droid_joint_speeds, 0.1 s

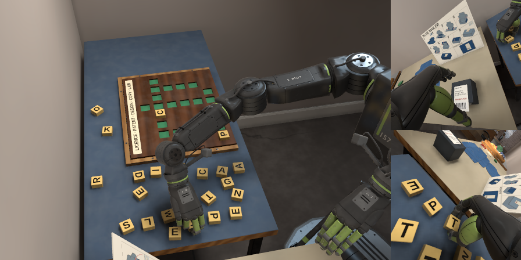R joints 79 29 -87 39 122 -73 -82, 609 -219 21, 0 0 -100, 11 99 0, 31, tips 15 25 124, 24 70 125, 6 70 125, -10 40 65, -21 39 59. L joints 105 36 -84 129 71 -96 92, 402 80 221, 1 0 -100, -100 0 -1, 96, tips 15 12 123, 21 -106 124, 4 -106 125, -13 -107 122, -28 -104 102. Torso joints 363. Base. Camera 934 306 1016, -38 -59 -71, -85 53 0

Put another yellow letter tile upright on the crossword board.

[0.03, -0.01, 0.01, -0.02, -0.01, -0.03, 0.01, 0.85, 0.000, -0.013, -0.003, 0.000, 0.000, 0.000, 0.000, 0.000, 0.000, 0.000, -0.001, -0.012, 0.009, 0.000, -0.015, 0.00, 0.00, 0.00, 0.00, 0.00, 0.00, 0.00, 0.00, 0.000, 0.000, 0.000, 0.000, 0.000, 0.000, 0.000, 0.000, 0.000, 0.000, 0.000, 0.000, 0.000, 0.000, 0.000, 0.000, 0.000, 0.000, 0.00]
